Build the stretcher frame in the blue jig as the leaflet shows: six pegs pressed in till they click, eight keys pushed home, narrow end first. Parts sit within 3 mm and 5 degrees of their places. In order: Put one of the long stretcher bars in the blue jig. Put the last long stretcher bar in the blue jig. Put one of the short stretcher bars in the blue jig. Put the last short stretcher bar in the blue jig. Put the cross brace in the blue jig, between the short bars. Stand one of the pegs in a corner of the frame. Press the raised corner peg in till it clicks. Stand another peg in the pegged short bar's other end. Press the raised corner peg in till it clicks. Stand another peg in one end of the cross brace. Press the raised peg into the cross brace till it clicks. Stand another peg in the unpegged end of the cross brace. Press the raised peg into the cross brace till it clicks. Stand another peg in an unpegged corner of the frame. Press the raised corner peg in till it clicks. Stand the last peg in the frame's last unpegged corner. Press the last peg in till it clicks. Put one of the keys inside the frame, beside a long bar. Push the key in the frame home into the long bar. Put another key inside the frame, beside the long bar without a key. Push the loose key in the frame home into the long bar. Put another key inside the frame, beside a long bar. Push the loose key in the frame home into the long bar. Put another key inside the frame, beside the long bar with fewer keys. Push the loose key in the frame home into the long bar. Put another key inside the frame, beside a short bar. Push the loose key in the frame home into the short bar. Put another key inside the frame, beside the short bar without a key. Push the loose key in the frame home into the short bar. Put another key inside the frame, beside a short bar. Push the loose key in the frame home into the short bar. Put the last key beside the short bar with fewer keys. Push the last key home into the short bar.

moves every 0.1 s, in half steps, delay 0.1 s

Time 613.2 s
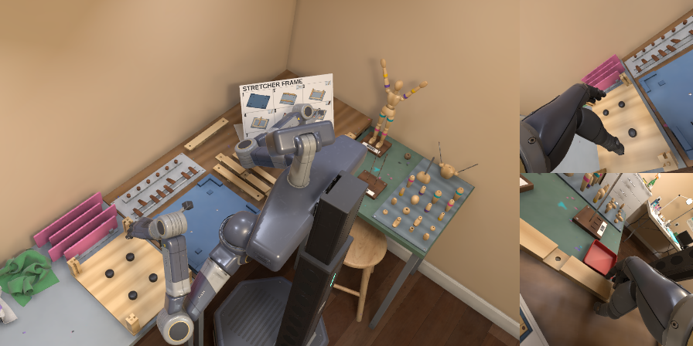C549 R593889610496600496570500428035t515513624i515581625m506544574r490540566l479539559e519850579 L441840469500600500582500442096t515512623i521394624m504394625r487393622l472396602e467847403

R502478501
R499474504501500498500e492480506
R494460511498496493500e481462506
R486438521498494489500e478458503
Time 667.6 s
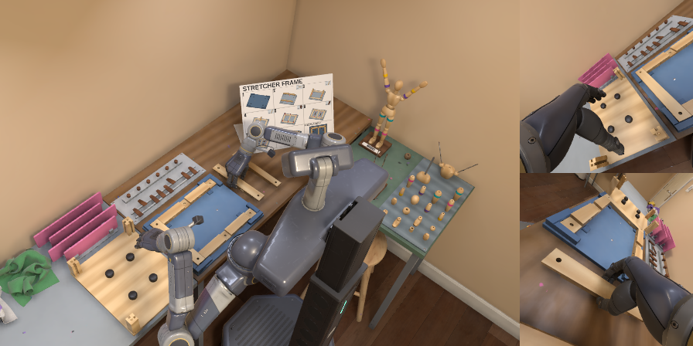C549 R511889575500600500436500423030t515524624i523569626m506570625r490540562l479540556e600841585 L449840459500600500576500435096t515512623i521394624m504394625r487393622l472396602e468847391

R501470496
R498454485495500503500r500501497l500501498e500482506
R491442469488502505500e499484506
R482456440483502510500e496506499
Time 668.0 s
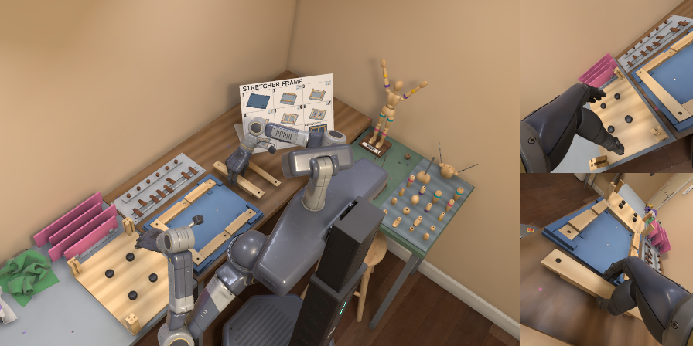C549 R511884575500600500436500423030t515524624i523569626m506570625r490540559l479540554e600838586 L449840459500600500576500435096t515512623i521394624m504394625r487393622l472396602e469847391

R474480413481502512500r500501499l500501498e492530490
R473498411483502510500e488534489
R478508424488500507500e486528490
R489518454r499501499e492524492
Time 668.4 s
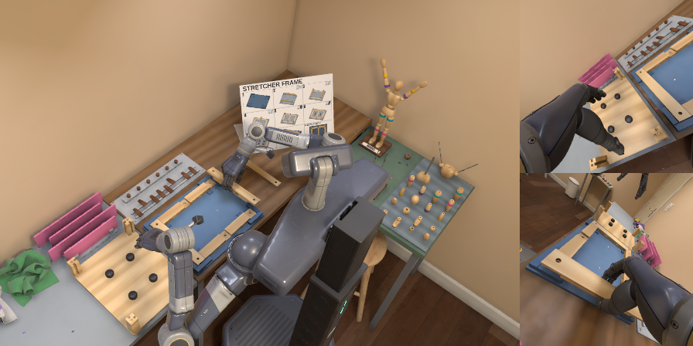C549 R506877560493599487436486425030t515524624i523569626m506570625r490541557l478541552e599842585 L449840459500600500576500435096t515512623i521394624m504394625r487393622l472396602e469847391

R498522483e497514495
R500516498
hold
hold
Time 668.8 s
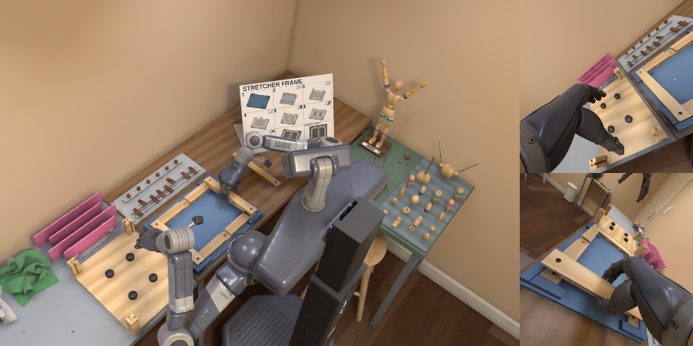C549 R503881551491598483436481425030t515524624i523569626m506570625r490542556l478542551e598845584 L449840459500600500576500435096t515512623i521394624m504394625r487393622l472396602e468847391

hold
R504498501498502500500
R504500501496502501500
R504506501
R502512500
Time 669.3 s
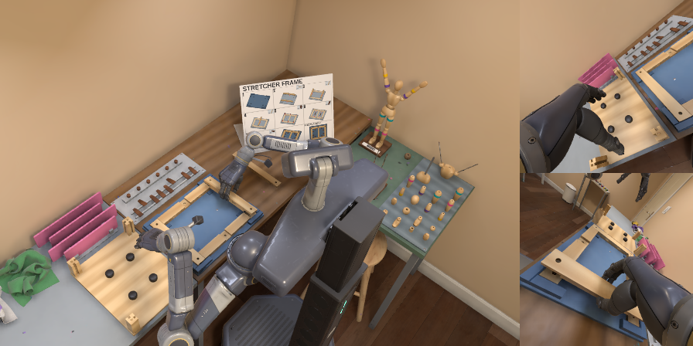C549 R503881552491598482435480426030t515524624i523569626m506570625r490542556l478542551e598846583 L449840459500600500576500435096t515512623i521394624m504394625r487393622l472396602e468847391

R500512500
R500508500
R497504503
R494502507
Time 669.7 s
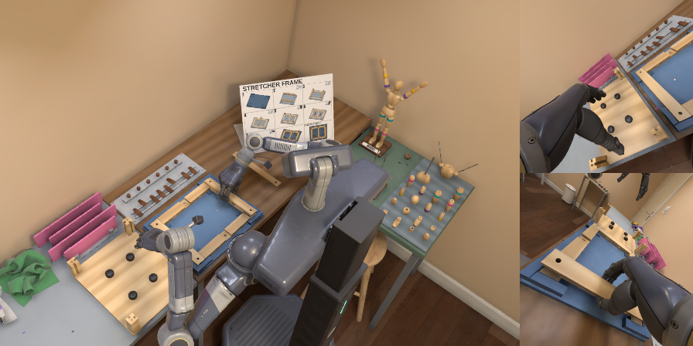C549 R503884552490598481435480426030t515524624i523569626m506570625r490542556l478542551e599847583 L449840459500600500576500435096t515512623i521394624m504394625r487393622l472396602e468847391

R497502505503502503500
R502504500505502505500
R507502504
R513502507504500501500
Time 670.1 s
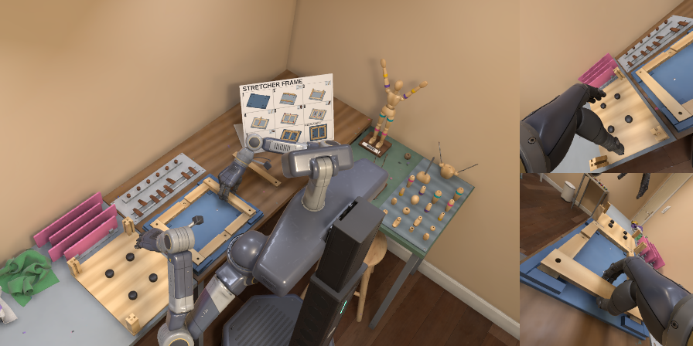C549 R502885553488598483435480426030t515524624i523569626m506570625r490542556l478542551e599848582 L449840459500600500576500435096t515512623i521394624m504394625r487393622l472396602e468847391

R509502504508500494500
R504504499514500487500
R499510496518500484500e472460522
R498512493520500484500
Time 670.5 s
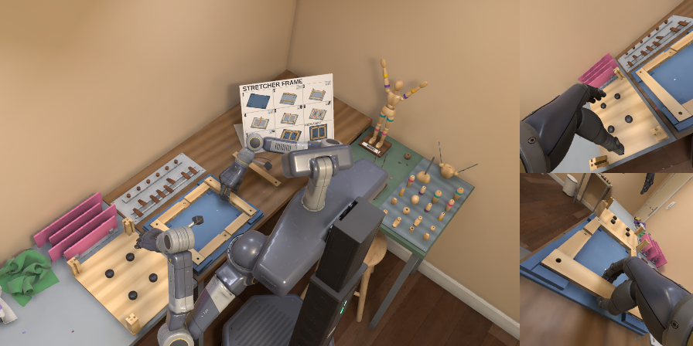C549 R503885554492599489435487426030t515525624i523570626m506570625r490542556l478542551e598846584 L449840459500600500576500435096t515512623i521394624m504394625r487393622l472396602e468847391

R499508496513500491500
hold
hold
Rt502512497i500493498m500494498
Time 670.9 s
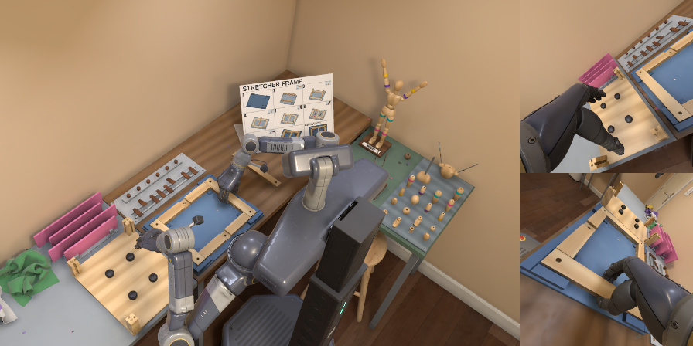C549 R503887553500600498434499425031t515524624i524570626m507570625r490542556l478542551e594840586 L449840459500600500576500435096t515512623i521394624m504394625r487393622l472396602e469847391

Rt500499500i500499500m500499500
R502502499t500499500i500502500m500501500
Rt500498500i499503500m500503500
Rt500497500i500504500m500504500
Rt500492500i500508500m500508500r500499502l500499501
Rt500488500i500508500m500508500r501497503l501497503
Rt500488500r500499506l501498505
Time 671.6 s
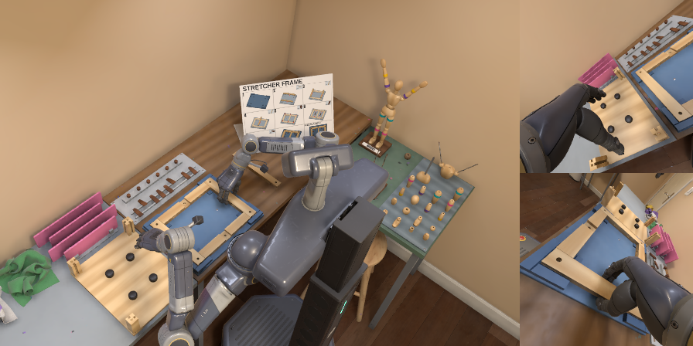C549 R503887553500600498434499425040t515521624i523575626m507575625r490542556l478541551e594840586 L449840459500600500576500435096t515512623i521394624m504394625r487393622l472396602e469847391

Rt501491500m500502500r500499504
R502500500500500500500t501494500r500500503l500500502
Rt500501500r500500502l500501503
R500498498t500504500r500500502
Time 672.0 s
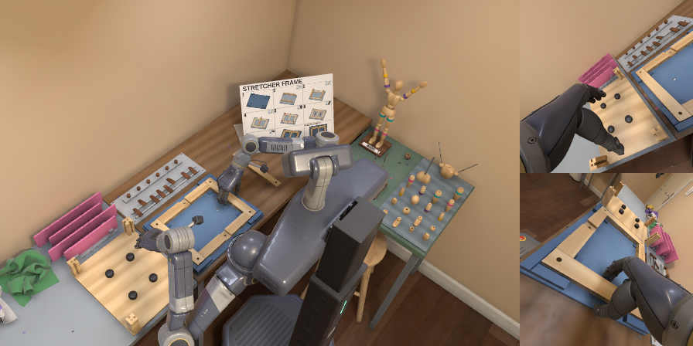C549 R503887553500600498434499425058t515508624i523581626m507581625r490540562l479539556e594840586 L449840459500600500576500435096t515512623i521394624m504394625r487393622l472396602e469847391

Rr500500502l500500503
R502496499t500503500r500500502
Rr500500502
hold
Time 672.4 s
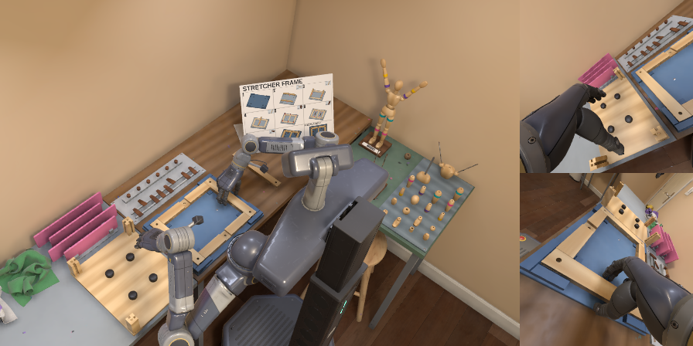C549 R503887553500600498434499425055t515511624i523581626m507581625r490540564l478540559e594840586 L449840459500600500576500435096t515512623i521394624m504394625r487393622l472396602e469847391

R500492500
R500484500
R502476499
R502468499
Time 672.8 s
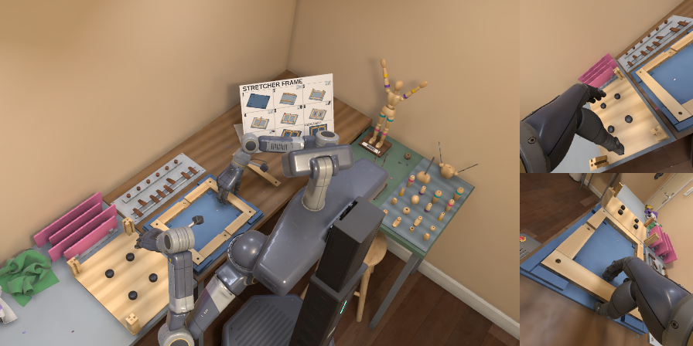C549 R503886553500600498434499425053t515512624i523581626m507581625r490540566l478539559e594839587 L449840459500600500576500435096t515512623i521394624m504394625r487393622l472396602e469847391

R513466516
R534468547e531482501
R552478579e550482498
R563490596
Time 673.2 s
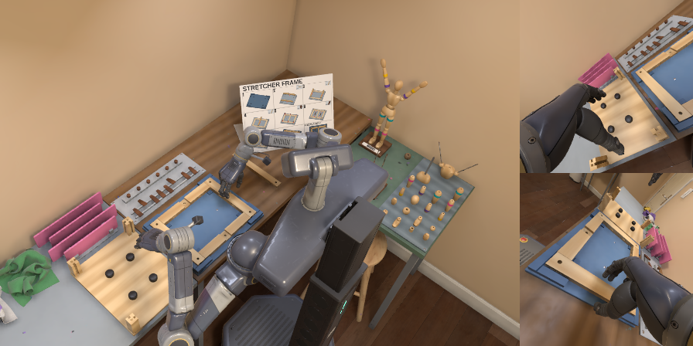C549 R506878558500600498434499425053t515513624i523581626m507581625r490540566l478539559e597836587 L449840459500600500576500435096t515512623i521394624m504394625r487393622l472396602e469847391

R568498601502500499500
R568500601e542494490
R564502598e531490493
R560508591e522492495
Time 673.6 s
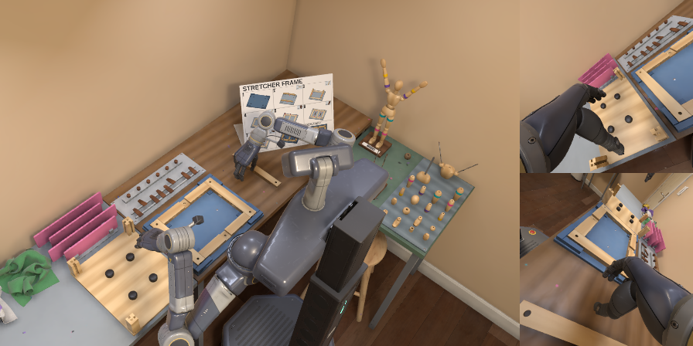C549 R520877580500600499434500425053t515513624i523581626m507581625r490540566l478539559e609835585 L449840459500600500576500435096t515512623i521394624m504394625r487393622l472396602e468847391

R544516564e511498497
R521526530e503506497
R506524508
hold
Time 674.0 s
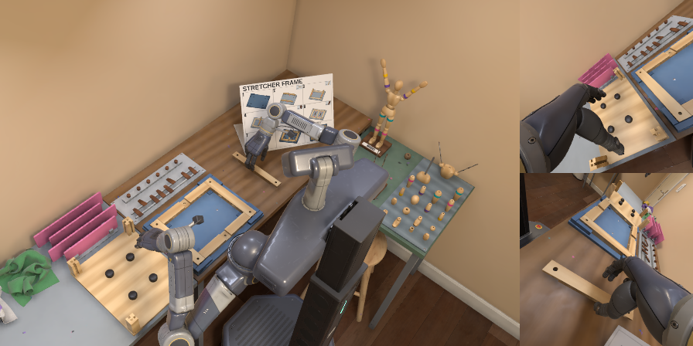C549 R530881595500600499434499425053t515513624i523581626m507581625r490540566l478539559e612835584 L449840459500600500576500435096t515512623i521394624m504394625r487393622l472396602e468847391

hold
R500500498502498500500
hold
hold
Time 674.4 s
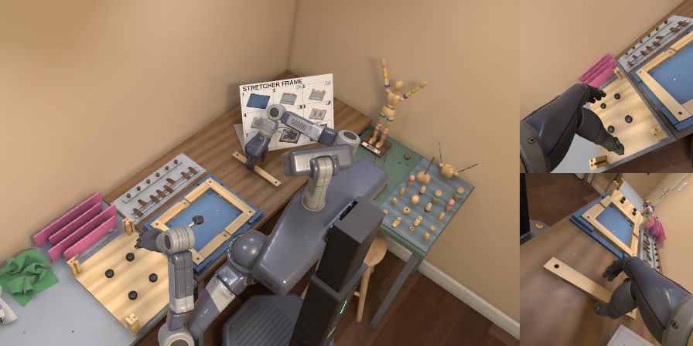C549 R530882595500600500434500425053t515513624i523581626m507581625r490540566l478539559e612836584 L449840459500600500576500435096t515512623i521394624m504394625r487393622l472396602e469847391

R500516498t500505500i501495500m500495500
R499532496
R499534498t500505500i500495500m500495500
R500526498t500504500i500495500m500495500
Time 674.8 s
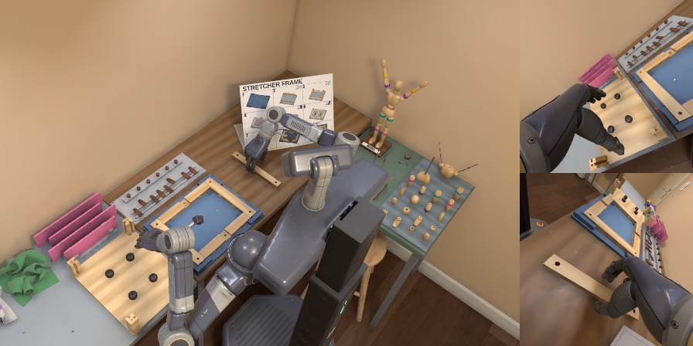C549 R530885595500600500435500424049t515515624i524579626m507578625r490540566l478539559e612838583 L449840459500600500576500435096t515512623i521394624m504394625r487393622l472396602e469847391

R502512499t500504500
R502502499t500502500m500499500
Rt500509499i499494499m500496499r500500499l501500499
Rt499501500i500500499m500499500r500500501l501500501
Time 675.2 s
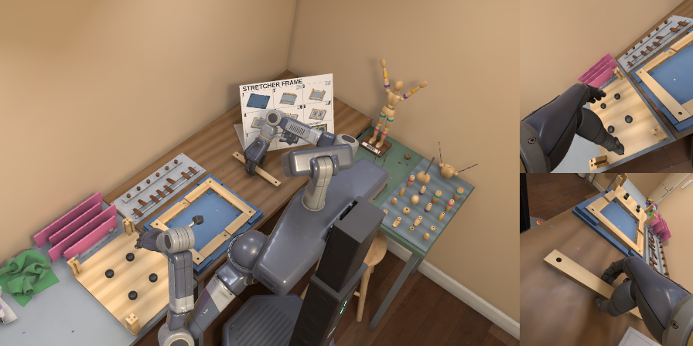C549 R529890595500600500435500424038t516520624i524573626m507573625r490540566l478539559e611840582 L449840459500600500576500435096t515512623i521394624m504394625r487393622l472396602e469847391

Rt499502500i500495500m500496500
R500500498t500503500i500496500m500496500r500500501l500500501
Rt500504500i500496500m500495500
Rt500504500i500495500m500495500
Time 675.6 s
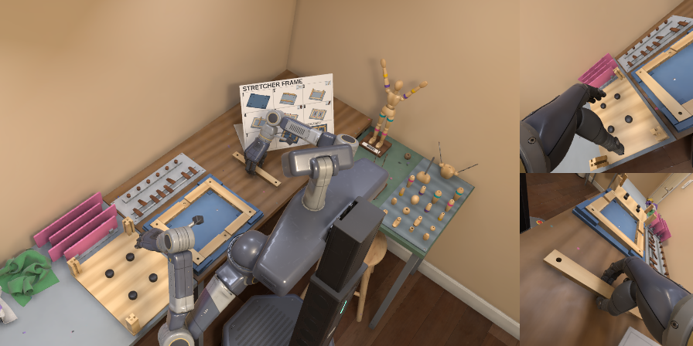C549 R529890595500600500435500424029t515524624i524568625m507569625r490540566l479539560e611840582 L449840459500600500576500435096t515512623i521394624m504394625r487393622l472396602e469847391

Rt500499500i501500500m500496500
Rt500504499i500498499m500499499
R502500500t501514496i499495498m499496498r500500498l500500498
Rt502523493i498490497m499492496r500500497
R500498498t502524493i498489497m499490496r500500497l501500497
